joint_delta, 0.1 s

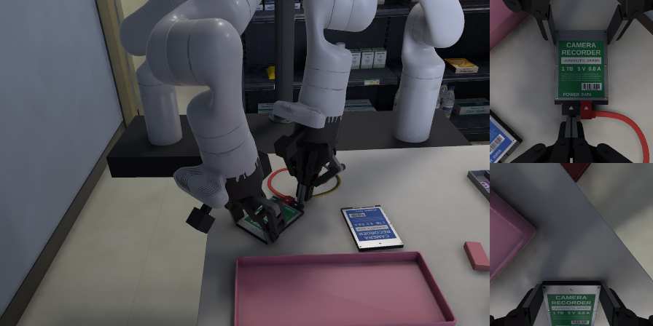R joints 54 61 64 83 -62 85 -22, 507 -65 21, -20 17 -97, -65 -76 0, 69. L joints 64 35 35 113 -41 31 38, 422 24 27, 16 -14 -98, -65 -76 0, 0. Camera 983 -32 437, -84 -7 -53, -6 100 -5

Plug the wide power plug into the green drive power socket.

R499500501500500499499490 L500500500501501501500512
